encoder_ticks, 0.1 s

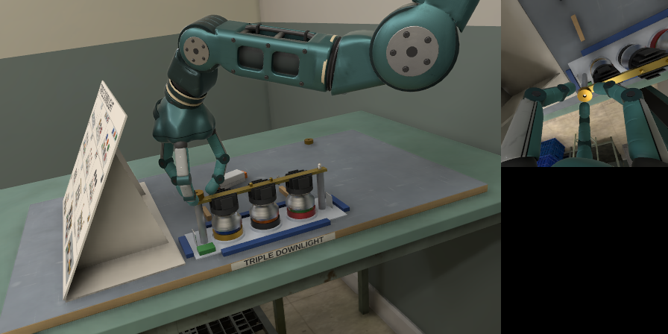R joints -57 18 84 -8 -63 -167, 351 385 937, 0 0 -100, -71 -71 0, 33, tips 0 -25 152, 22 12 152, -21 12 152. Torso joints 827. Base. Camera -315 391 1219, 92 -14 -36, -19 -97 -11
1405,2249,3009,1953,1334,146,33,0,-25,152,22,12,152,-21,12,152,827,0,0,2048

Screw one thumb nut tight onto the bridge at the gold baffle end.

1403,2250,3008,1948,1334,153,28,0,-20,152,19,10,152,-17,10,152,827,0,0,2048
